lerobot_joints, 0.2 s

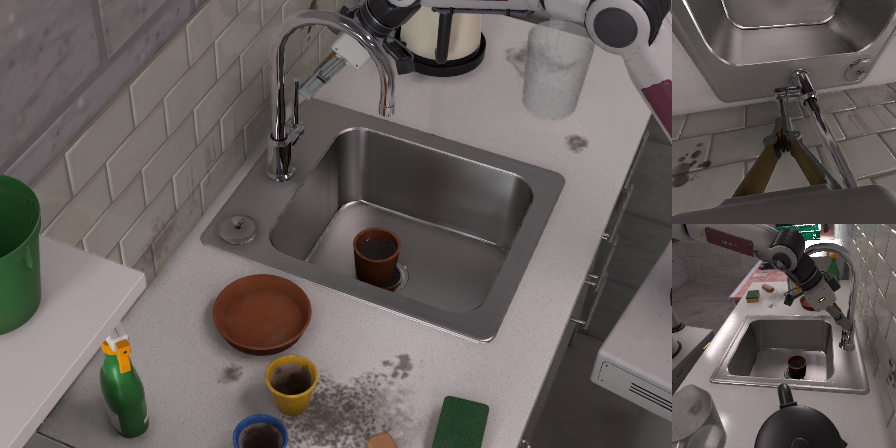R joints -4 36 72 19 41 -25, 754 111 1056, 51 25 -82, -33 94 8, 0. Camera -102 1331 2241, 38 -59 -71, -83 -56 2
{"j1.pos": -4.0, "j2.pos": 36.1, "j3.pos": 72.2, "j4.pos": 19.3, "j5.pos": 40.6, "j6.pos": -25.1, "grip.pos": 0}

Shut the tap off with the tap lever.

{"j1.pos": -4.2, "j2.pos": 37.1, "j3.pos": 71.0, "j4.pos": 19.5, "j5.pos": 39.3, "j6.pos": -25.0, "grip.pos": 0}
